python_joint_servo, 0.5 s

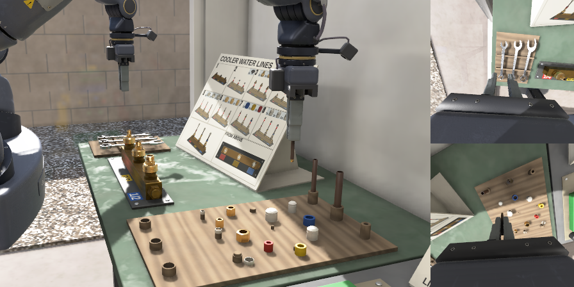R joints -6 53 5 65 -26 68 36, 603 -148 942, 0 0 -100, -28 -96 0, 5. L joints 27 24 -10 89 -14 56 -29, 409 492 950, 0 0 -100, 0 -100 0, 24. Torso joints 530. Base. Camera 195 -843 1131, 34 91 -26, 94 -35 1
right.servo_j([-0.102, 0.918, 0.085, 1.129, -0.450, 1.186, 0.630])
right.gripper.move(0.005)
left.servo_j([0.471, 0.416, -0.182, 1.562, -0.252, 0.978, -0.510])
left.gripper.move(0.024)
torso.move(0.530)
base.move(0.000, 0.000, 0.000)

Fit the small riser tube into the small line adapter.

right.servo_j([-0.320, 0.901, 0.094, 1.297, -0.441, 1.129, 0.847])
right.gripper.move(0.000)
